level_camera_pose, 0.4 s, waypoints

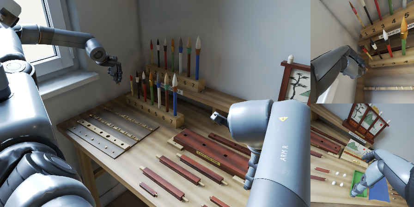R 239 449 439, 0 100 0, 87 0 50, 96, tips 17 -13 122, 29 106 123, 6 107 125, -18 107 121. L -216 524 1181, 6 100 1, -33 3 -94, 0, tips 16 -40 123, 24 -56 125, 6 -54 124, -14 -43 56. Base. Camera 711, -2 49 87, 100 5 0
R560612360500600500587500550096t500500500i500500500m500500500r500500500 L446631545506600501467503406000t500500500i500500500m500500500r500500500 B500500500

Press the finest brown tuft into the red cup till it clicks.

L456623563520598497471503404000t502487495i499509496m500504498
